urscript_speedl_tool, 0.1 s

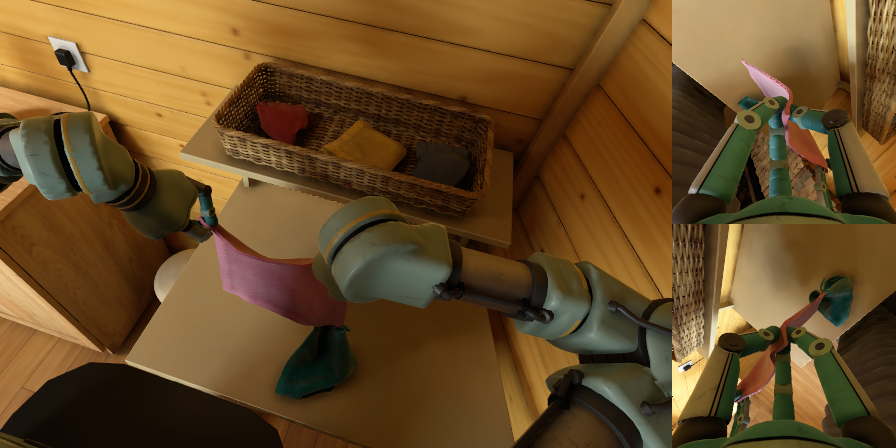R 45 494 305, -3 88 47, -30 44 -85, 0, tips 0 -12 146, 5 3 149, -4 1 148. L -160 495 368, 35 88 31, 22 -40 89, 4, tips 0 9 144, 11 3 150, 8 -6 144. Base. Camera 874, 6 79 61, 100 -7 0

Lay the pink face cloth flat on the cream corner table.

speedl(in_tool([0.021, -0.015, 0.134, 0.07, -0.01, -0.01]), a=5) # right
rq_move(152) # right
set_thumb([0.000, 0.000, 0.000]) # right
set_index([0.000, 0.000, 0.000]) # right
set_middle([0.000, 0.000, 0.000]) # right
speedl(in_tool([0.036, 0.023, 0.133, -0.03, -0.02, 0.01]), a=5) # left
rq_move(155) # left
set_thumb([0.000, 0.000, 0.000]) # left
set_index([0.000, 0.000, 0.000]) # left
set_middle([0.000, 0.000, 0.000]) # left
set_base([0.000, 0.000, 0.00])
